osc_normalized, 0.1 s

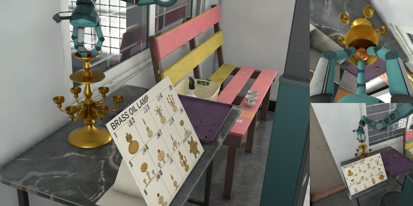R 552 271 334, 0 0 -100, 42 -91 0, 30, tips 0 -23 152, 21 12 152, -20 12 152. Base. Camera -355 1245 718, 49 -77 -40, -84 -55 3

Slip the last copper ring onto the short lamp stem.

[0.000, 0.000, -0.004, 0.000, 0.000, 0.000, 0.79, 0.000, 0.000, 0.000, 0.000, 0.000, 0.000, 0.000, 0.000, 0.000, 0.000, 0.000, 0.000]
